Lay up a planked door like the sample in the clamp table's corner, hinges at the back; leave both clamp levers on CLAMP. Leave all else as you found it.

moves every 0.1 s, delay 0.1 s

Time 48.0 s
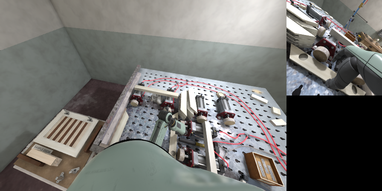C550 R564696319501600502596500472069t520512649i531600650m508601650r487548580e497664249 E485550

R500526501498500501500t500502500i500499500m500498500
R500520500t500505500i500495500m500495500
R500515500m500495500
R500508500t500504500i500495500m500495500
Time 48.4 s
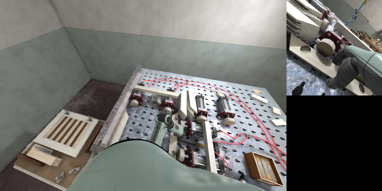C550 R564705320500600500596500472061t520516649i531596650m508597650r487548580e497664248 E485550

Rt500507499m500496499r500500499
Rt499500500m500499500r500500501
Rt500502500i500498500m500498500r500500501
Rt500499500i500495500m500495500
Ri500494500
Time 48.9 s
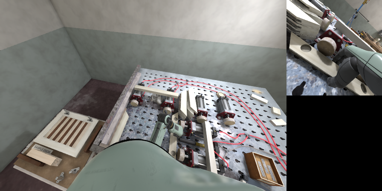C550 R564706320500600500596500472055t519519649i531593650m508593650r487548580e497664248 E485550

Rt500501500i500499500m500499500r500500499
Rt501515498i499495499m500495499r500500497
Rt502528495i499490498m499490497r500500496
Rt503534492i498485497m499486495r500500496
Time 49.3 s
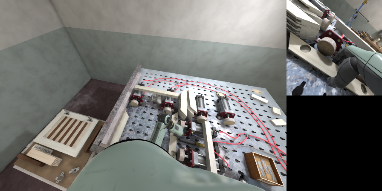C550 R564706320500600500596500472050t520521648i531590650m508590650r487548578e497664248 E485550

Rt502531492m499485495r500500496
Rt502532492i499482496m500483495r500500497
Rr500500497
Rr500501497
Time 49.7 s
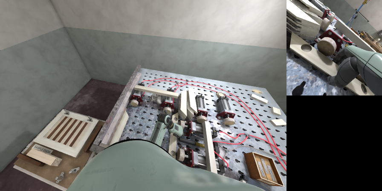C550 R564706320500600500596500472048t520523648i531590650m508590650r487548574e497664248 E485550

R500499500
R499493500500500499500t502531492m499484495r500501497
R499485500500500498500
R499475500499500496500t503530493i498484497m499485496r500501497
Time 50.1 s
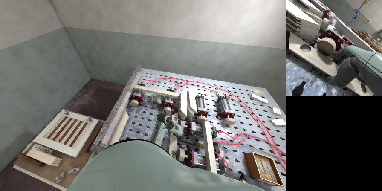C550 R564704319501600500596499472048t519523648i531589650m509590650r487550570e497664248 E485550

R499468500499500496500
R499466500499500496500t503529493r500502499
R500467501498500496500
R499467502498499496500t503528494i498485497
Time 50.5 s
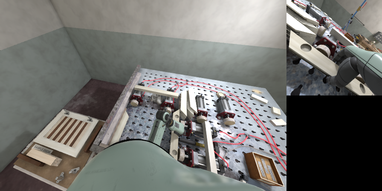C550 R564690319507600499596493472048t519523648i531589650m509590650r486551568e498664250 E485550

R496469503499497497500
R488476508500491500500
R480484514500484503500
R474492519500479506500
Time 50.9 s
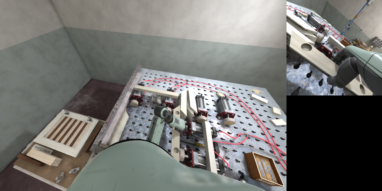C550 R560679322510600499598490482048t520522649i531589650m509589650r486552568e498663252 E485550

R470497523500475507500
R468499524500474506500
R467500524500473504500
R466500524500473502500
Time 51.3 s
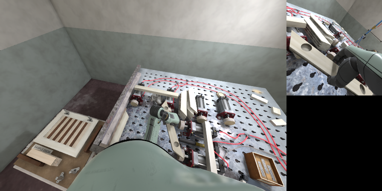C550 R547677332501600500598499520048t520522649i531589650m509589650r486552568e496664250 E485550

R466500525500473501500
R466500525500473501500t501527494m499486496
R466500525501473501500
R466501525501473501500
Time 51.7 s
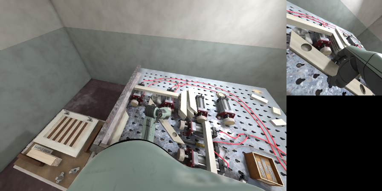C550 R532678344501600499582500558048t520522649i530589650m508589650r486552568e496664250 E485550

R466503525500473501500
R466511525501473501500
R467522525501474501500
R472532521501478501500
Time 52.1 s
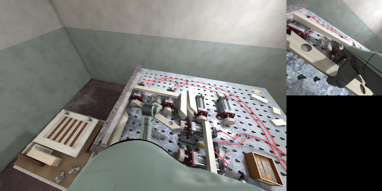C550 R517682355500600500552500586048t519523648i530589650m508590650r486552568e495664251 E485550

R478536516501482500500
R485530510501488500500
R491518506501493501500
R496508503
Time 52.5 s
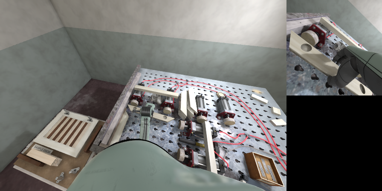C550 R508695361501600500530500596048t519523648i530589650m508590650r486552568e495664249 E485550

R499502501
R500500500500500500500
hold
hold
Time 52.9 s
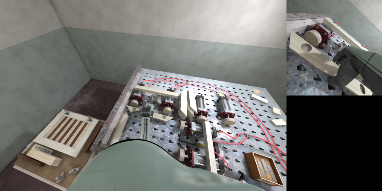C550 R508696362500600500528500596048t519523648i530589650m508590650r486552568e495664249 E485550

R500505499
R500511499
R500515500
R500517500
R500514500
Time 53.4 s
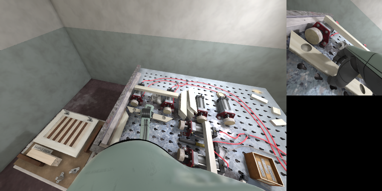C550 R508702362500600500528500596048t519523648i530589650m508590650r486552568e495664248 E485550

R500509500t502521496i499489498m500489497
R500503500499500500500t500507499i500496499m500496499
R499500500498500501500t500499500i500501500m500501500
R499499500500500500500
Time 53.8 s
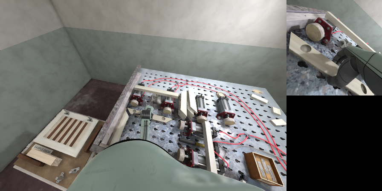C550 R508706362500600499528501596050t519521649i531590650m508590650r486552568e495664248 E485550

R500498499i500501500m500501500
R500498499501500500500t500501500i500501500m500501500
Rt500498500i500503500m500503500
Rt500494500i500507500m500507500r500499503
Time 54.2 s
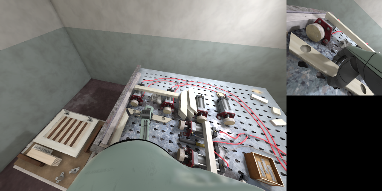C550 R507705362500600500528500596054t519519649i531592650m508592650r486552568e495664247 E485550

Rt500490500i500509500m500509500r500499506
Rt500493500i500506500m500506500r500499506
R500498500t500497500r500499506
R500492500r500498505
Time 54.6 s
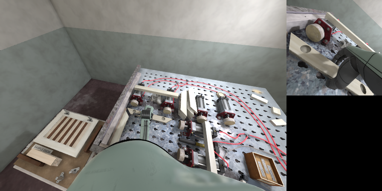C550 R507705362500600500528500596071t519511649i531601650m508601650r487551574e495664247 E485550

R497485500r500498505
R488475501
R475470502500501500500t501503500i500498500m500497500
R460476504500502500500t501505500m500498499
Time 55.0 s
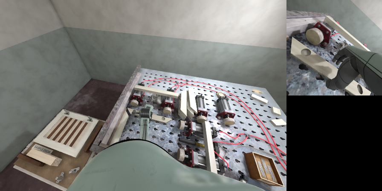C550 R504696362500600500529500596071t519511649i531601650m508601650r487548580e494664250 E485550

R449482505500502500500t501500500i500499500
R445484505500502500500t500501500i500499500m500499500
R445485505499503500500
R445485505499503501500
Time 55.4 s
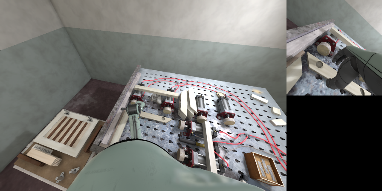C550 R481688364501600501532499595066t520514649i531599650m508598650r487548580e491663257 E485550

R445484506500502501500
R445484506500502501500
R445485505500502501500
R445485505500502500500
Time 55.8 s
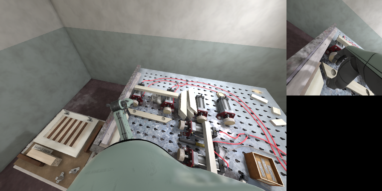C550 R457681367500600501536499593065t520514649i531598650m508598650r487548580e481660268 E485550

R445484506499502500500
R444484506499502501500
R445484505500503501500
R445484505
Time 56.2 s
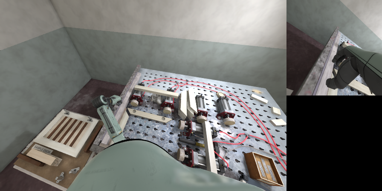C550 R432674369500600500540500592065t520514649i531598650m508598650r487548580e467653278 E485550

R447485505500502500500
R452486505500502500500
R459488504500502501500
R472491502
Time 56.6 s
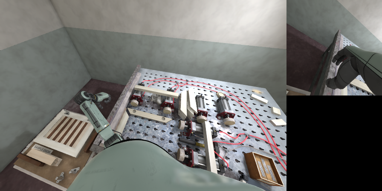C550 R410668372501600500543500590065t520514649i531598650m508598650r487548580e452644286 E485550

R485495501
R494498501
hold
hold
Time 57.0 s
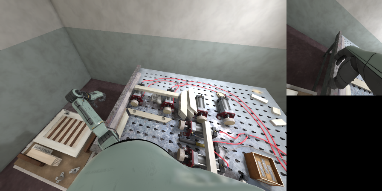C550 R403666373500600500544500590065t520514649i531598650m508598650r487548580e449642287 E485550

hold
B500500498
B498500494
B496500488
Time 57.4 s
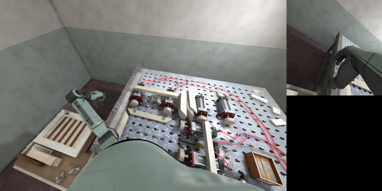C550 R403666372500600500544500590065t520514649i531598650m508598650r487548580e450642287 E485550

B495500482
R501499499 B494500476
R501499500500501500500 B492500471
R501500501 B490500467
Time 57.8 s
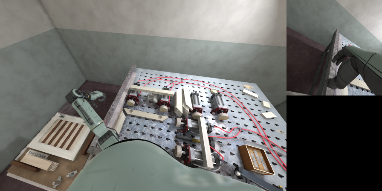C550 R403666372500600500544500590065t520514649i531598650m508598650r487548580e450642287 E485550

B489500462
B488500457
B487501452
B485501448
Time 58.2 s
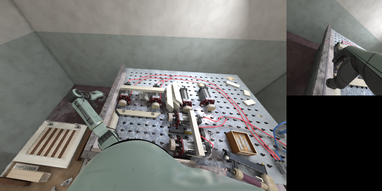C550 R403666373500600500545500589065t520514649i531598650m508598650r487548580e450642287 E485550

R501500500 B484501446
B483501443
B483501439
B482501437
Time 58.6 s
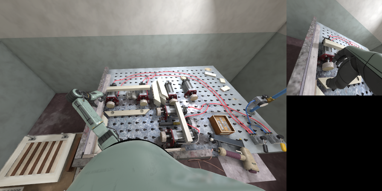C550 R404666373500600500545500589065t520514649i531598650m508598650r487548580e448642287 E485550

B481501435
B481501433
R501499500 B481501432
B480501432
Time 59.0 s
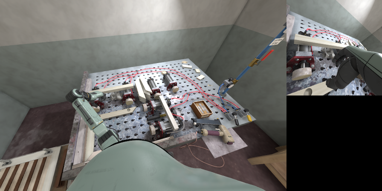C550 R404666373500600500545500589065t520514649i531598650m508598650r487548580e450642287 E485550

B480501432
B481501431
B481501432
B481501434
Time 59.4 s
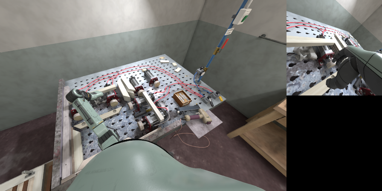C550 R404666373500600500545500589065t520514649i531598650m508598650r487548580e450642287 E485550

B481501436
B482501438
B483501440
R499500499 B484501443
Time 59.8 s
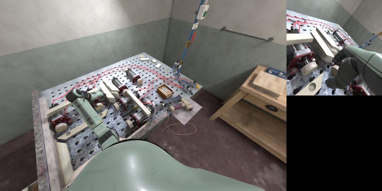C550 R404666373500600500545500589065t520514649i531598650m508598650r487548580e450642287 E485550

B485501447
B486501451
B487501455
B488501459
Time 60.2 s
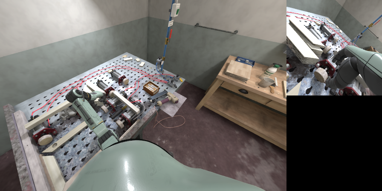C550 R404666373500600500545500589065t520514649i531598650m508598650r487548580e450642287 E485550

B489501464
B491501469
R499500500 B492501474
B494501480
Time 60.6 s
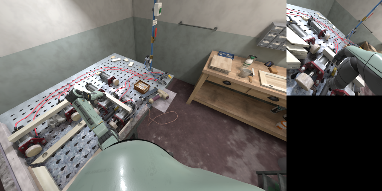C550 R403666373500600500545500589065t520514649i531598650m508598650r487548580e450642287 E485550

B496501485
R499500499 B497501490
hold
B498500502
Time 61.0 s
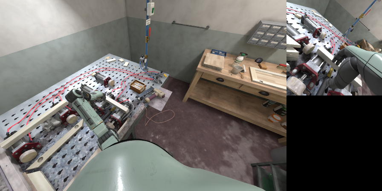C550 R403666372500600500545500589065t520514649i531598650m508598650r487548580e449642287 E485550

B494500509
B487500518
B481500527
R499498497 B476500536
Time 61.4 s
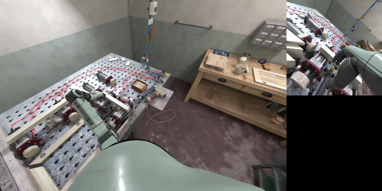C550 R403666372500600500545500589065t520514649i531598650m508598650r487548580e450642288 E485550

B471499543
R499500499500499500500 B467499550
B463498554
B460498559
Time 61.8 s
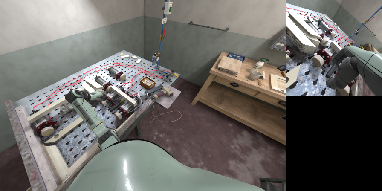C550 R403666372500600500544500590065t520514649i531598650m508598650r487548580e450642286 E485550

B457497562
B454497565
B452497566
B452497567
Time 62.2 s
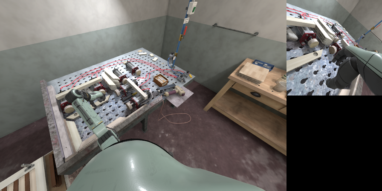C550 R403666372500600500544500590065t520514649i531598650m508598650r487548580e450642287 E485550

B452496568
B452496567
B454497562
B456497558
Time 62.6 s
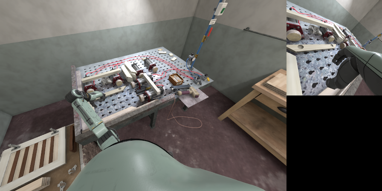C550 R403666372500600500544500590065t520514649i531598650m508598650r487548580e450642287 E485550

B458497557
B462497552
B466498545
B470498538
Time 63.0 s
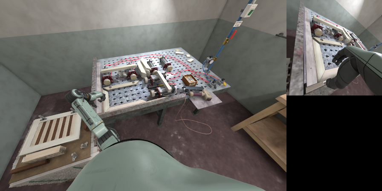C550 R403666372500600500544500590065t520514649i531598650m508598650r487548580e450642287 E485550

R501500502 B474498533
B480499527
R501500501 B485499518
R501501502 B491499512
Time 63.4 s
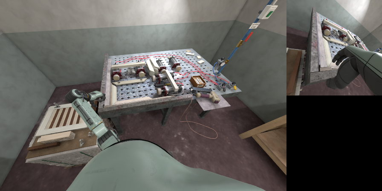C550 R403666373500600500544500590065t520514649i531598650m508598650r487548580e449642287 E485550

R501501502 B497499506
B502499507
B506499515
B511499526
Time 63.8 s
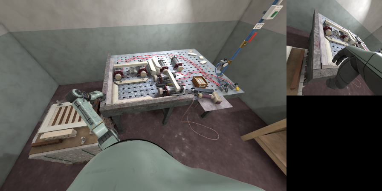C550 R403666372500600500544500590065t520514649i531598650m508598650r487548580e449642287 E485550

B515499535
R498501500 B518500544
B521500552
B524501558
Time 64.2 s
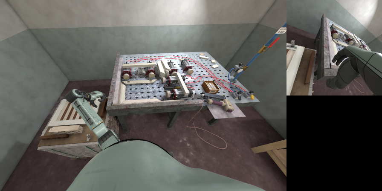C550 R403666372500600500544500590065t520514649i531598650m508598650r487548580e449642287 E485550

B526501564
R499500499 B527501567
B528502570
B529502572
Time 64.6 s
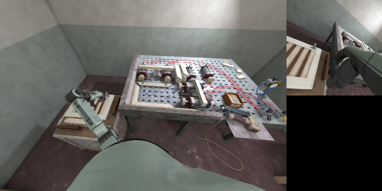C550 R403666372500600500544500590065t520514649i531598650m508598650r487548580e449642287 E485550

R499500500 B529502569
B528502565
B526502561
B523502556
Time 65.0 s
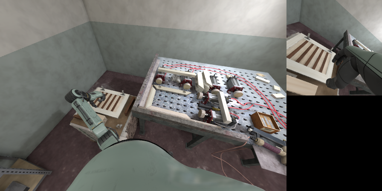C550 R403666372500600500544500590065t520514649i531598650m508598650r487548580e449642286 E485550

R501499499 B520501549
B517501539
B513501530
R501500501 B509501521
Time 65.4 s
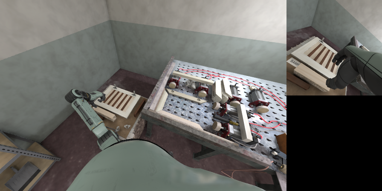C550 R403666372500600500544500590065t520514649i531598650m508598650r487548580e450642287 E485550

B505501510
R502499500
hold
hold
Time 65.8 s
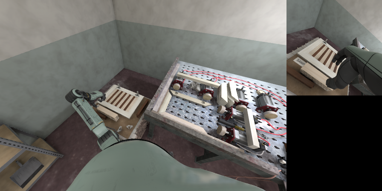C550 R403666373500600500544500590065t520514649i531598650m508598650r487548580e450642287 E485550

hold
hold
hold
hold
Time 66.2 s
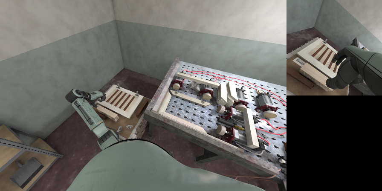C550 R403666372500600500544500590065t520514649i531598650m508598650r487548580e450642287 E485550

hold
R500504500e500504500
R500511500e500511500
R500518500e500518500
R500523500e501521500
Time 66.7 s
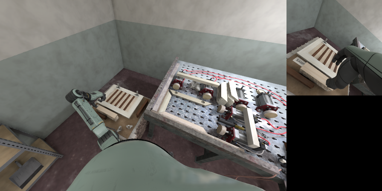C550 R403666372500600500544500590065t520514649i531598650m508598650r487548580e450643287 E485550

R500525500e501522499
R500524500e501521499
R500521500e500520500
R500519500e500520500
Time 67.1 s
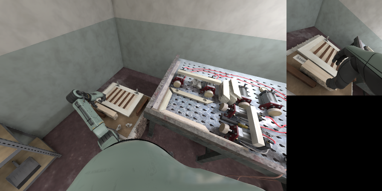C550 R403668373500600500544500590065t520514649i531598650m508598650r487548580e450644287 E485550

R501519500e500520500
R501519500e500520500
R500519500e500520500
R500519500e500520500
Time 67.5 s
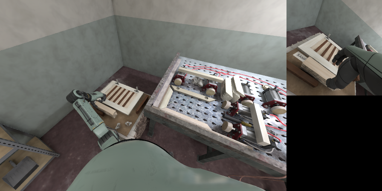C550 R403668373500600500544500590065t520514649i531598650m508598650r487548580e450644287 E485550

R500516500e499519501
R500509500e499514501
hold
hold
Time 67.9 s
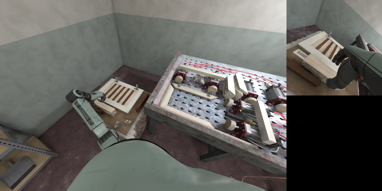C550 R403666372500600500544500590065t520514649i531598650m508598650r487548580e450642287 E485550

hold
hold
R501506502
R502512504500501500500
